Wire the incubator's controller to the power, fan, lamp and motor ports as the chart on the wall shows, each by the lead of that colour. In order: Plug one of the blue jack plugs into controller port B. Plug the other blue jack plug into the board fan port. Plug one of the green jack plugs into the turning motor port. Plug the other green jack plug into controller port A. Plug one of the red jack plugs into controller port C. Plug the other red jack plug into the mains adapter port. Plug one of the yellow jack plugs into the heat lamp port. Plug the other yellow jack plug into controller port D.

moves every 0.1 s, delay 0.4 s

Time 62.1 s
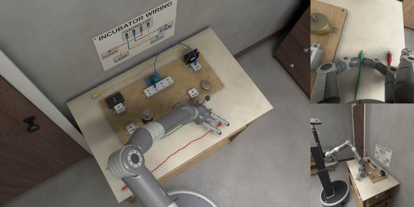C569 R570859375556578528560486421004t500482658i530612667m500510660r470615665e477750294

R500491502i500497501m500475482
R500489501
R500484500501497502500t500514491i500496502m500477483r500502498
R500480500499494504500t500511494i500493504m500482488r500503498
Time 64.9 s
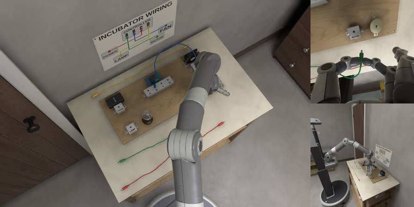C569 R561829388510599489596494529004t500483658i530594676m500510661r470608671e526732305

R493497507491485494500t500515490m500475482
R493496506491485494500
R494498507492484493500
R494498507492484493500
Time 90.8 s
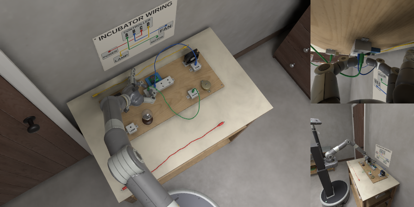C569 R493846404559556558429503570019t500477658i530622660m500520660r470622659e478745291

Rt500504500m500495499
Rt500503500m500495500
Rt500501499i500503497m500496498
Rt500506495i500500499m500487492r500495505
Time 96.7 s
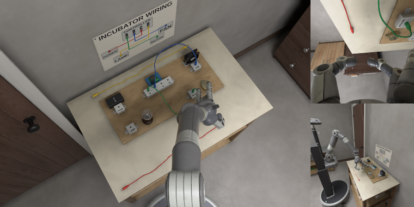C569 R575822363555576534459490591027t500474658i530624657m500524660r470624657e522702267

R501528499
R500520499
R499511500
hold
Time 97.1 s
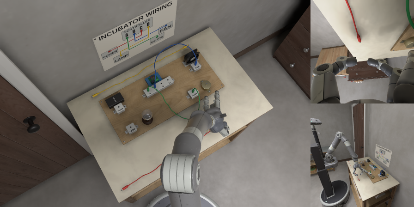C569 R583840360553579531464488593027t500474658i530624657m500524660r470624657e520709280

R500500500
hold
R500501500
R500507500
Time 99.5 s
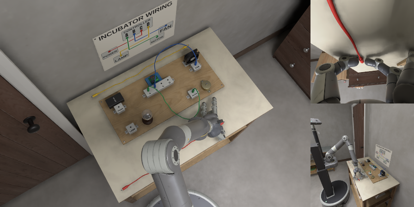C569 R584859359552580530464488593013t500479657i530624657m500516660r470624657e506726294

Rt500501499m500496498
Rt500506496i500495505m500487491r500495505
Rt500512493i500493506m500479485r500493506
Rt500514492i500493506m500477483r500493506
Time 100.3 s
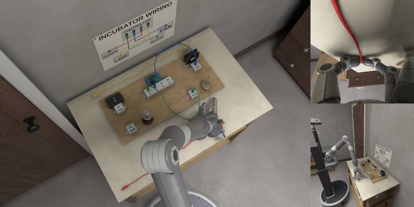C569 R583859359552580531464488593005t500482657i530620661m500510660r470619662e506726294

R500500499m500475482r500493504
R501495499
R502491498t500515491i500492506r500494503e512489494
R501490498i500492505r500494503e513488493
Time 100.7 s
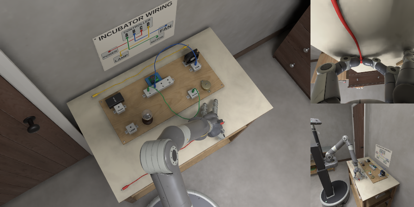C569 R583859360552580531464487592004t500483657i530617664m500510661r470610668e505726294

R500487500t500512493i500494504m500479485r500493504e521483491
R500480501499500501500t500509495i500495503m500484489r500492504e533475485
R499474502498501504500t500507497i500495503m500486491e542471480
R496472503497502507500i500498501r500498501e544473478
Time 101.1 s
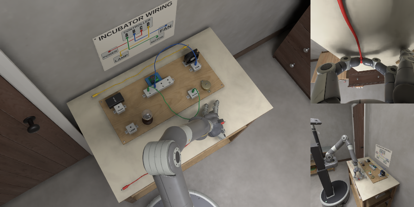C569 R584857359552580531464487593004t500483657i530611668m500510661r470604672e507724293

R494471504496503508500t500509495m500484489r500499500e540478478
R491472506495503510500t500511494i500499500m500482488e535483481
R486473510494504514500t500513492m500480486e533489485
R481476513494505516500t500515491i500498501m500477484r500501499e529494491
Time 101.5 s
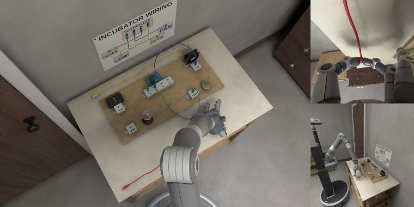C569 R583847360549582529466488593004t500482658i530603673m500510661r470594677e520714286

R477478516494505517500t500516490i500497501m500476483
R475480518494505518500
R473483519495505518500i500497501
R471485520495505518500i500496501
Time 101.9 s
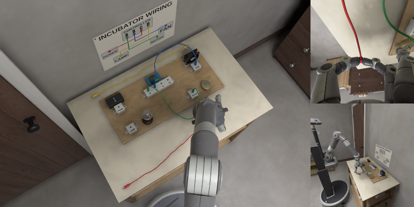C569 R578835363536591521473489596004t500482658i530601674m500509660r470594677e535706278

R469487521496505518500
R469489523496505518500
R469491523497505518500
R468492524497505518500
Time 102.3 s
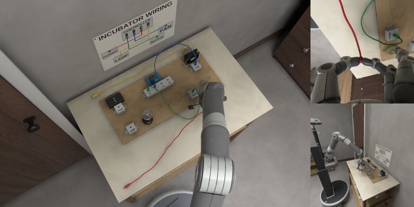C569 R566827370514598511482491598004t500482659i530598675m500509660r470594676e543707278

R467494525497506518500
R466496526498506518500
R466497526499506519500
R467498526500506519500
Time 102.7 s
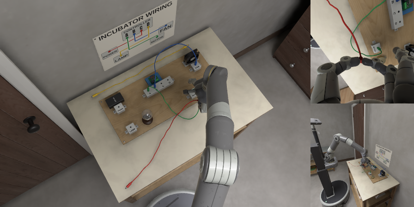C569 R552822380489599506492493599004t500482659i530595676m500509660r470595676e548712285

R467500526500506518500
R468502526500506518500
R468505526500507518500
R470508525501507518500
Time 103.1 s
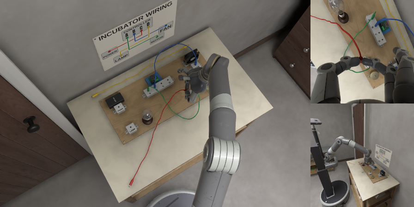C569 R537819391464593505502495600004t500482659i530595676m500509660r470595676e552720294

R471511523502507518500
R474515521502507518500
R477521519502507517500
R482527515502506515500
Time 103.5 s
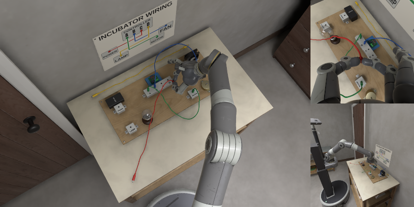C569 R523819402442581509511498599004t500482659i530595676m500509660r470595676e556730302

R489531509502505512500
R494530505502504508500
R498525502501503505500
R499518500i500499501m500478485
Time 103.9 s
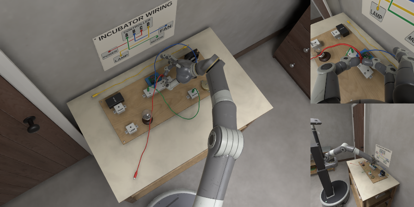C569 R511826411425564516520499598004t500482659i530595676m500509660r470595676e561742309

Rt500514491m500480487r500499501
Rt500511493i500497502m500485491r500497502
Rt500508495m500489494
Ri500499500r500499500
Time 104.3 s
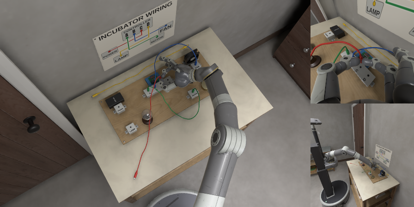C569 R509837414419555521525500597004t500482659i530595676m500509660r470595676e566751312

Ri500501499m500489493r500501499
hold
hold
R503506500498500500500
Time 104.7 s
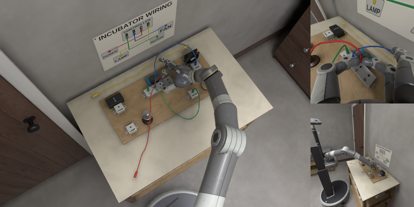C569 R509838414419555521525500597004t500482658i530592677m500509661r470592678e566752312

R505512500497500501500
R504513500497500501500
R502510499
R501506499
R501504500
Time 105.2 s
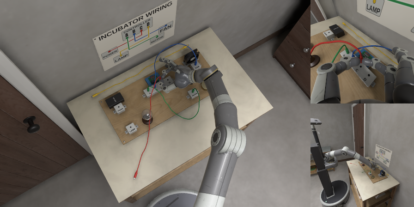C569 R510839413419555521525501597004t500482658i530593676m500509661r470593677e566753313

R500504500
R500504500
R500504500t500509494i500501500m500488492r500501500
R500504499t500510494m500485491
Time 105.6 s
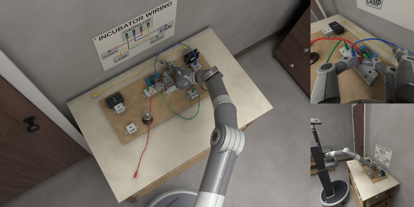C569 R511843413419555519525504597004t500482658i530593676m500509661r470593677e567757314

R500505499t500512493m500483489
R500506500t500513492m500481487
R500507500t500515491m500478485
R500507499t500516490m500476483
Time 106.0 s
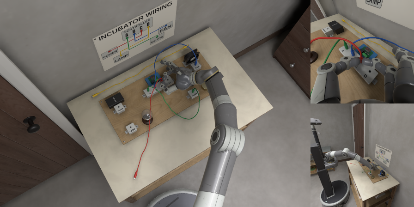C569 R511844414419555519525504597004t500482658i530594676m500510661r470594676e567758314

R500508499
R500509500
R500510500
R499510500
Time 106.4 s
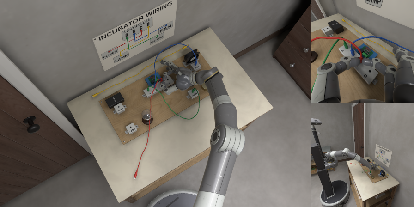C569 R511845414419555519525504597004t500483658i530594676m500510661r470595676e567758314

R499509499
R500509499
hold
hold
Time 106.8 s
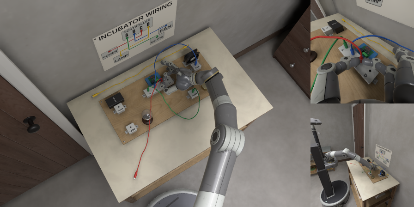C569 R511846413418555519525504597004t500482658i530594676m500510661r470595676e567759315

R500505500
hold
hold
R500503500t500508495m500487492
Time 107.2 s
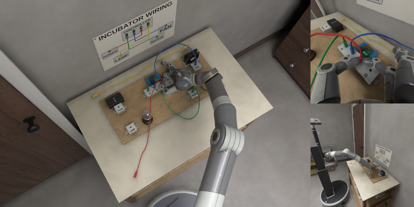C569 R511847413419555519525503597004t500482658i530594676m500510661r470595676e567760315

R500501500500500500500t500500501m500499500
Rt500498500m500501500
Rt500497500m500503500
R497499499t500496500m500505500
R494498499t500493500i500509496m500510500r500507497
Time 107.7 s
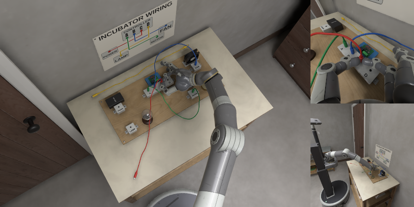C569 R511847413419555519525503597004t500482658i530594676m500510661r470594677e567759315

R493497499t500497500i500519490r500521488
R495496500i500519489
Rt500501499i500515490r500516489
R499499500i500511492r500512491
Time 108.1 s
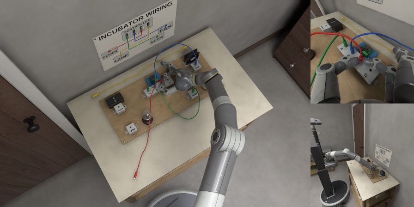C569 R511847413419555520525502597009t500480658i530594676m500512661r470595676e567759315

Rt500501500i500509492r500509493
Ri500506494r500506495
Rt500504500m500495499
Rt500505500i500505495m500494499
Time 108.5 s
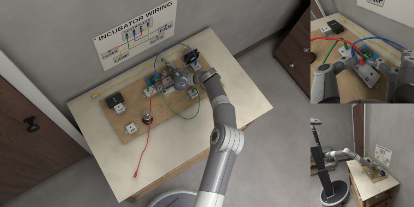C569 R509846413419555520525503597020t500477658i530614666m500520661r470615665e566758314

Rr500501499
Rt500504500m500495500
Rt500503500m500500501
Rt500501499m500496498
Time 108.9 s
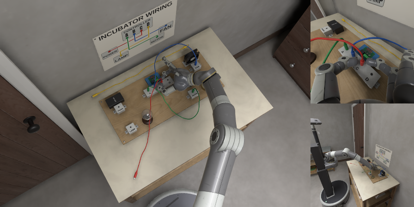C569 R508846413419555520525503597018t500478658i530619662m500519661r470624658e566758315

Rt500506495i500502498m500487492r500498502
Rt500511492i500499501m500479486r500494505
Rt500513491i500495504m500477485r500491507
R500501499t500514492i500494504m500477486r500491507
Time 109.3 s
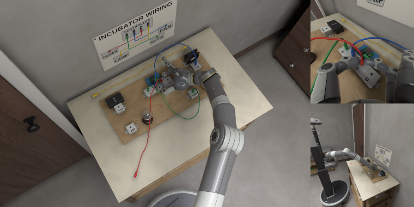C569 R509846413419555520525503597009t500482658i530619662m500515661r470623658e566758315

R500502499i500494504r500494504
Ri500494504r500497502
R500504500i500492505
hold
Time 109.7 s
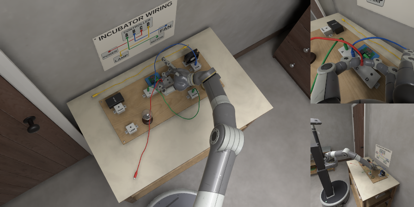C569 R508846413419555519525503597005t500484656i530616664m500512658r470616664e566758315

R500505499i500494503
R500506499t500513493i500496502r500502498
R500507499i500496502
R500507499i500495502
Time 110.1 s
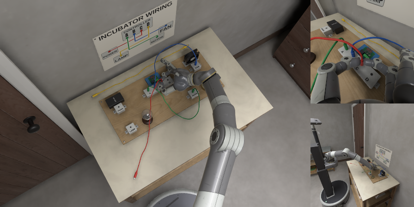C569 R508846413419555520525503597005t500484656i530608670m500512659r470606672e566758315

R500508499
R500509500i500496502
R500510499
R499510499
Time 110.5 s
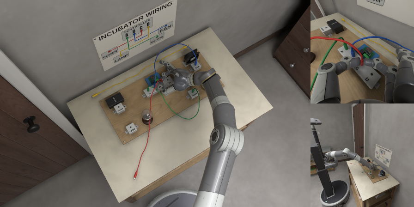C569 R508847413419555520525503597005t500484656i530601673m500512658r470603673e566759315

R499509498
R499509500
R499509501
hold
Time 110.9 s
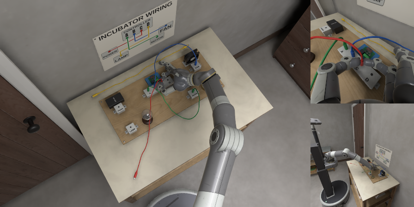C569 R508847413419555520525502597005t500484656i530596676m500512658r470602674e566759315

R499509500
hold
hold
R499505500t500507497m500488494r500503498
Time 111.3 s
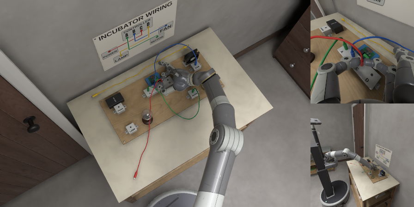C569 R508847413419555520525502597005t500484656i530596676m500512658r470602674e566759315

R500502500t500501500m500499500r500501500
R500502500t500499500m500501500
R501501499t500497500m500502500
R506499494t500496500m500503500
R513494487t500492501i500508496m500507500r500507496
R514486475t500494501i500517490m500508500r500513491
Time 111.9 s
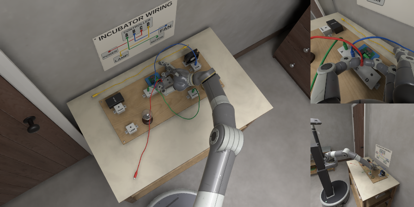C569 R508847413419555520525503597006t500483656i530596676m500513658r470601675e566759315

R510479466i500517490m500507500r500511492
R503469468500499500500i500516489m500503501r500510492
R499460474500498500500i500513490m500500501r500512491
R496454481500494499500i500510492r500510492
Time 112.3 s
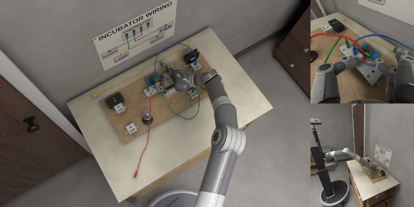C569 R511846411419555520525503597017t500479657i530597676m500519660r470603673e568756313

R495453485500489497500
R492463481500484496500t500500501i500503497r500503497
R490474473501482496500
R487483466501482497500i500501499
